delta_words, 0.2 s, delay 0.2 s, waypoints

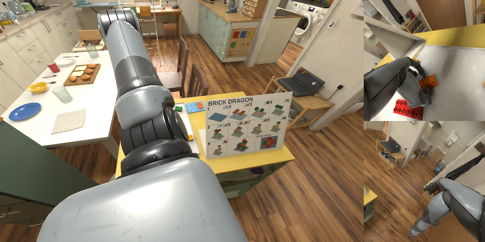R 547 191 75, 0 100 0, 95 0 33, 96, tips 17 -13 122, 29 106 123, 6 107 125, -18 107 121. L -47 643 445, -1 100 -1, -96 -1 27, 14, tips 17 -24 108, 26 -66 110, 6 -44 68, -13 -41 60. Base. Head 71 49. Camera 1511, 0 75 66, 100 0 0

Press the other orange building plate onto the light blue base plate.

R near 1 tipaway 0t500500500i500500500m500500500r500500500 L right 4 up 25 away 10 close 14t501489496i499512495m500500495r500499496 B501500500
